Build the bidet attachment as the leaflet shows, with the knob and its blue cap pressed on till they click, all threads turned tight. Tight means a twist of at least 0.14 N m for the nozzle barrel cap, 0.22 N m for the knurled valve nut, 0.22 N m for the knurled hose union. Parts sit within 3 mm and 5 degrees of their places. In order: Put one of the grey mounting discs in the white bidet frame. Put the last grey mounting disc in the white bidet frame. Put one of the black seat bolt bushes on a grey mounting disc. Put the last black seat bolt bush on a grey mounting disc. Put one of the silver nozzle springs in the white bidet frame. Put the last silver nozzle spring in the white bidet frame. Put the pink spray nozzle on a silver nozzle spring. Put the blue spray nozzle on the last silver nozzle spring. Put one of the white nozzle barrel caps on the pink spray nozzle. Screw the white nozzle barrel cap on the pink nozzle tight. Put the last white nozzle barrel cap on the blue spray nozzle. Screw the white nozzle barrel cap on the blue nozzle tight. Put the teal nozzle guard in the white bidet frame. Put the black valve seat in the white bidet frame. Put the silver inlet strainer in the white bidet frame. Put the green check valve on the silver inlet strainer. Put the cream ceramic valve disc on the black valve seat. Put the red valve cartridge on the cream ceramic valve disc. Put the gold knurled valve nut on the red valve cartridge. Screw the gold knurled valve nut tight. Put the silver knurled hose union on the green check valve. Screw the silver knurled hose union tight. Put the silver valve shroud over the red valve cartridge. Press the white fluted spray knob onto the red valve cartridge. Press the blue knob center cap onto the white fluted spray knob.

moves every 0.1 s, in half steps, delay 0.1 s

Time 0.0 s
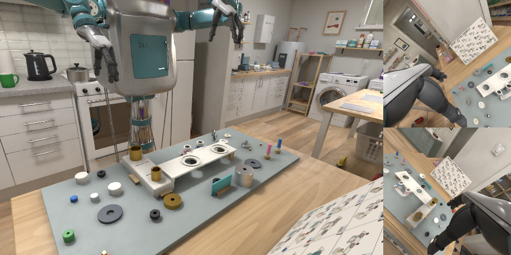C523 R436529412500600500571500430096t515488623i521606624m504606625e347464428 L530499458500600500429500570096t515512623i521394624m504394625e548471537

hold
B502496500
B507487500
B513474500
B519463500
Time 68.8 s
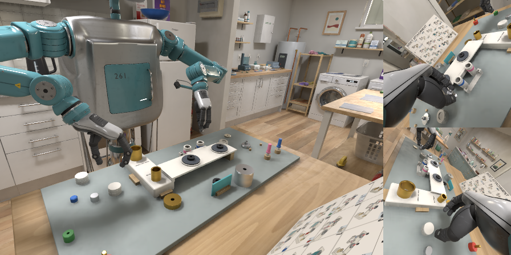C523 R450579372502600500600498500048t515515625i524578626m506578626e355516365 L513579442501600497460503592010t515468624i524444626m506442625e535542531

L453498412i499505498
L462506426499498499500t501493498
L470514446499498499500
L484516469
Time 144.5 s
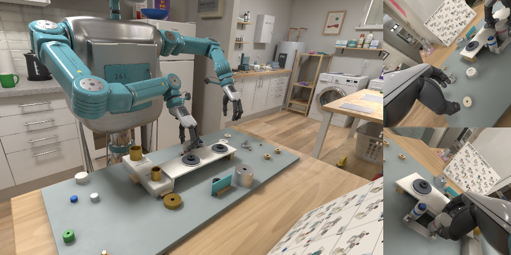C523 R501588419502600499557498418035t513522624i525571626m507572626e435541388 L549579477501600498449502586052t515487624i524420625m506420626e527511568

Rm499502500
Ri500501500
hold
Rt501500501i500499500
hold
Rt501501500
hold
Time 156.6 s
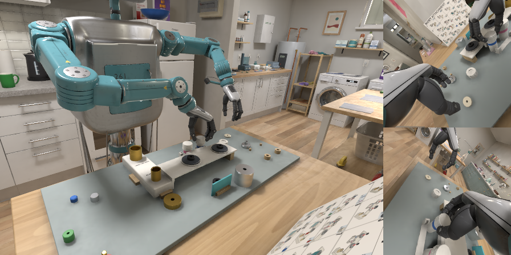C523 R514586430501600501599499516030t515523624i524568625m507569626e431533381 L549579477501600498449502586052t515487624i524420625m506420626e527511568

R501500499500596500500
R500500500500594500500e546516564
R500500500499594501500
R500500500499596501500e553496577
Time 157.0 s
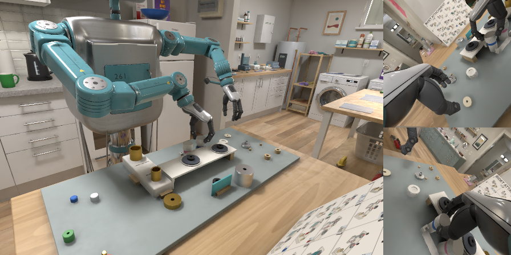C523 R514586430502600500586498448030t515523624i524568625m507568625e438540392 L549579477501600499449502586052t515487624i524420625m506420626e527511568

R500500500499596501500e553482580
R500500500499586501500e548474573
R500500500499572501500e539474563
R500500500499548501500
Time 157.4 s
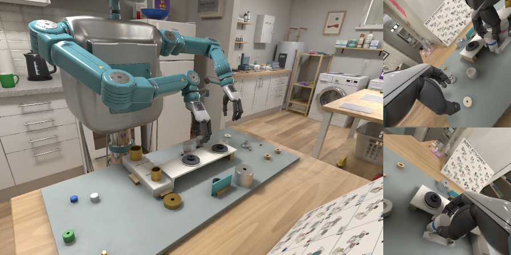C523 R514586429502600499534498406030t514523624i524568625m507568625e448538407 L549579477501600498449502586052t515487624i524420625m506420626e527511568

hold
R499498501500504503500
hold
R500500500m499495499
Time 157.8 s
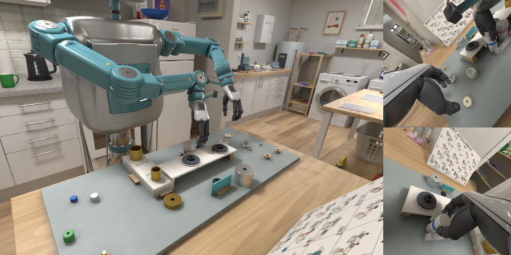C523 R514586429501600498513498401030t514523624i524568625m507568626e451536413 L549579477501600498449502586052t515487624i524420625m506420626e527511568

Rt501505499i500498499m500498499
Rt499500500i500501500m501500500
R500500500500498500500t500499500m501501500
R500500500500496500500t500498500i500502500m500502500
R500500500500482500500t500498500i500502500m500502500
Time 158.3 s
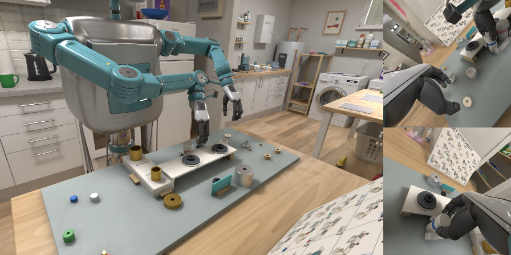C523 R514586429500600498514498401033t514522624i524569625m507569626e451536413 L549579477501600498449502586052t515487624i524420625m506420626e527511568

R500500500500462500500t500497500i500503500m500503500
R500500500500438500500i500503500m500504500
R500502500500416500500i500503500e469484419
R499502501501402501500e455494413
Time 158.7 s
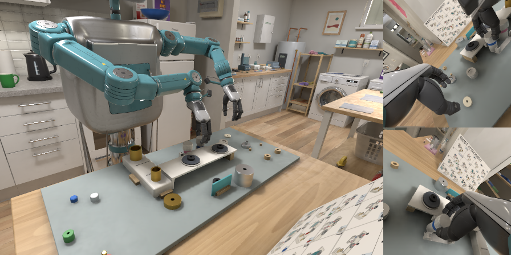C523 R514586429501600498540497409038t514519624i524572625m507573626e448536405 L549579477501600498449502586052t515487624i524420625m506420626e527511568

R499502501501398501500t501500500
R500500500503398500500i500501500
R500500500503400500500
R497500500501400499500
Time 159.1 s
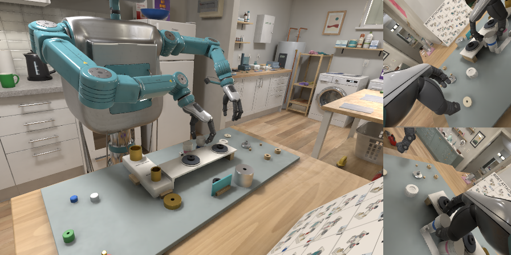C523 R514587430502600499592498461041t515519624i524574625m507575626e438533388 L549579477501600498449502586052t515487624i524420625m506420626e527511568

R497502500500402500500e477458459
R499500499501410501500
R503498497503420500500
R503498497503428500500
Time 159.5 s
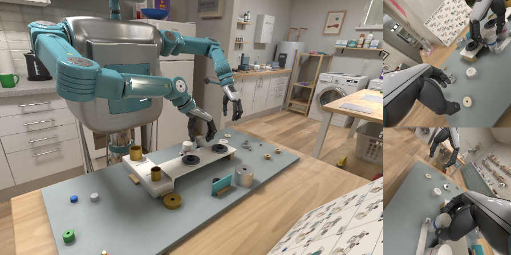C523 R513587430501600500595499531041t515519624i524575625m507575626e433525379 L549579477501600498449502586052t515487624i524420625m506420626e527511568

R503500497503430500500
R503500500503430500500
R501500501500428500500
R500500500500418500500e543514553
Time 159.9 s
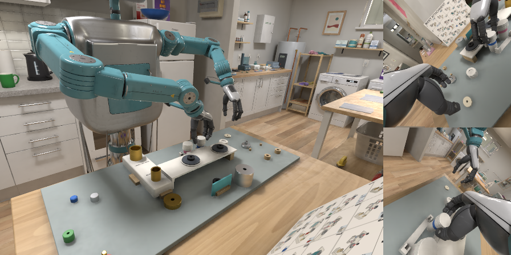C523 R514587429501600502571498571041t515519624i524575625m507575626e435526381 L549579477501600498449502586052t515487624i524420625m506420626e527511568

R501500499500406500500
R501500501501416499500
R500500503500440500500
R497500500499466499500
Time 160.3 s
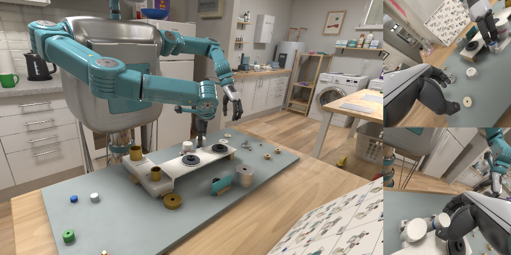C523 R514587429500600503516497599041t515519624i524575625m507575626e446528396 L549579477501600499449502586052t515487624i524420625m506420626e527511568

R499500499
hold
R501500499499500501500
hold
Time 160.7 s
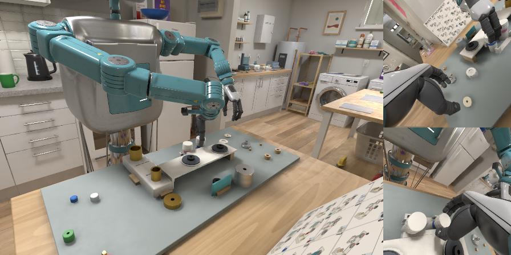C523 R514587429500600503494497600041t515519624i524575625m507575626e450527402 L549579477501600498449502586052t515487624i524420625m506420626e527511568

hold
Rt500502500i500499500m500497499
Rt500505500i500496500m500494499
Rt500505500
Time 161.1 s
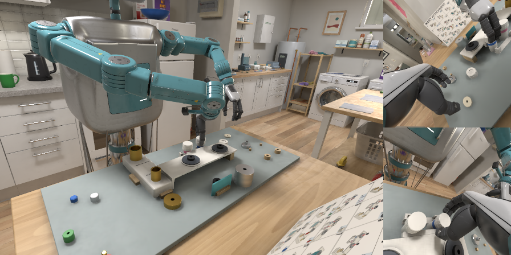C523 R514587429499600503494497600040t515519624i524575625m507574626e450527402 L549579477501600498449502586052t515487624i524420625m506420626e527511568

Rt500505500i500496500m500495500
Rt500499500i500496500m500496500
Rt500499500i500496500m500501500
Ri500495500
Rt501505499i499500500m499498499
Rt501509498i499498499m499495499
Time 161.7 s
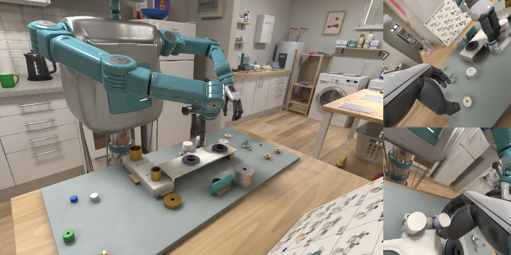C523 R514587430499600503494497600034t515521625i524569626m507570625e450527402 L549579477501600498449502586052t515487624i524420625m506420626e527511568

Rt500506499i500499499m500496499
Rt500506499i500497499
R500500500500512500500t500506499m500496499
R500500500500526500500t501507499i500496499
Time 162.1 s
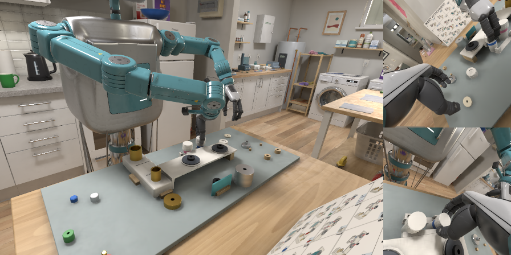C523 R514587429499600503494497600031t515522624i524569625m507569625e450527402 L549579477501600498449502586052t515487624i524420625m506420626e527511568

R500500500500546500500t501508499e460504436
R500502500500566500500
R499500499500578500500m500496499
R500500497500580500500t501510499m500495499
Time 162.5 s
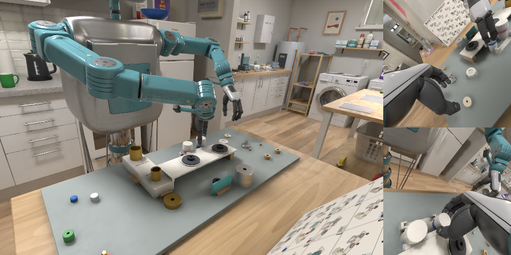C523 R514587429500600502527498596031t515523624i524568625m506568625e442528390 L549579477501600498449502586052t515487624i524420625m506420626e527511568

R501502499501578499500t501510498i499496499e465466453
R500502500501574499500i499495499
R497502500501570499500e482486479
R499502501501568501500e480530491
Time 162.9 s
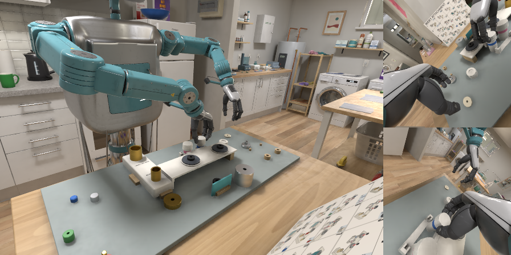C523 R514587429502600501575498566030t515523624i524569625m507568625e435521380 L549579477501600498449502586052t515487624i524420625m506420626e527510568

R499502501501578501500e484554504
R499502501500590500500
R500500500500598500500
R501500499500604500500
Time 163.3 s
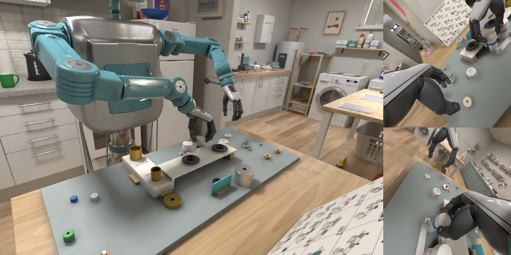C523 R514587429502600501597498523030t514523624i524569625m507569625e432529380 L549579477501600498449502586052t515487624i524420625m506420626e527511568

R501502499500608500500
R500500500499610501500e551528581
R500500500499610501500
R500502500499610501500e552512600
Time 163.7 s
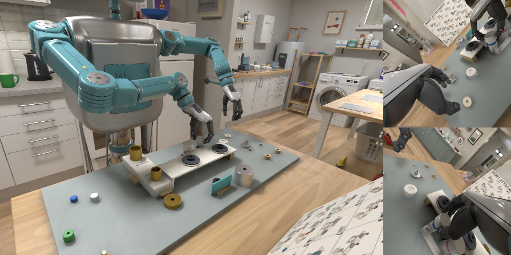C523 R514587429502600500580498440030t514523624i524568625m507568625e440537393 L549579477501600499449502586052t515487624i524420625m506420626e527511568

R499500501499598501500e550492588
R499500501497578503500t503511498i499497499m499495498e541478571
R499500501499550501500e528478546
R499500501500522503500
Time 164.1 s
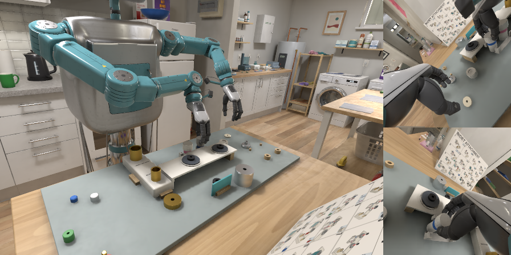C523 R514587429502600498528498404030t514523624i524568625m507568625e450537410 L549579477501600499449502586052t515487624i524420625m506420626e527511568

R499500501500506503500
hold
hold
hold
